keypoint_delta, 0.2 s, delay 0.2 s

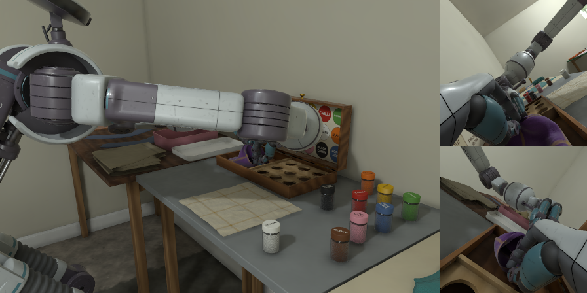R 135 466 1369, -26 91 33, -55 -41 72, 0, tips 21 53 151, 29 70 154, 6 66 153. L 101 404 1427, 34 74 -58, -37 67 64, 0, tips 23 -54 150, 30 -71 154, 7 -67 152. Base. Camera 497, -1 28 96, 100 4 0

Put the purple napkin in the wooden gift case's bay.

R503503496501500497501500497t504524489i500481492m501494497 L503501495501500499501500499t502479490i499519492m499504498 B500500500
